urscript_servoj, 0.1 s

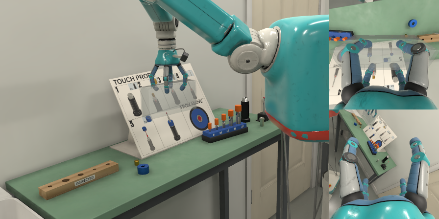R joints 16 37 20 117 -65 86 -122, 378 -257 309, 16 97 -17, 97 -19 -14, 126, tips 0 -73 123, 72 0 123, 0 72 123, -72 0 123. L joints 25 132 -35 129 120 -64 6, 265 475 243, 0 1 -100, -98 20 1, 70, tips 0 43 123, 42 0 123, 0 -41 123, -40 0 123. Torso joints 516. Base. Camera -952 546 493, 97 -4 -26, -6 -100 -6
servoj([0.2762, 0.6520, 0.3434, 2.0369, -1.1372, 1.4943, -2.1355]) # right
rq_move(0) # right
set_thumb([0.000, -0.073, 0.123]) # right
set_index([0.072, 0.000, 0.123]) # right
set_middle([0.000, 0.072, 0.123]) # right
set_ring([-0.072, 0.000, 0.123]) # right
servoj([0.4305, 2.3099, -0.6147, 2.2482, 2.0961, -1.1117, 0.0966]) # left
rq_move(114) # left
set_thumb([0.000, 0.043, 0.123]) # left
set_index([0.042, 0.000, 0.123]) # left
set_middle([0.000, -0.041, 0.123]) # left
set_ring([-0.040, 0.000, 0.123]) # left
set_torso([0.516])
set_base([0.000, 0.000, 0.0000])

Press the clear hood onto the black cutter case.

servoj([0.2758, 0.6519, 0.3438, 2.0376, -1.1364, 1.4945, -2.1356]) # right
servoj([0.3522, 2.1916, -0.4269, 2.2674, 2.0322, -1.1804, 0.2610]) # left
rq_move(144) # left
set_thumb([0.000, 0.013, 0.113]) # left
set_index([0.001, 0.000, 0.105]) # left
set_middle([0.000, 0.002, 0.104]) # left
set_ring([0.001, 0.000, 0.104]) # left
set_base([0.000, 0.000, 0.0001])
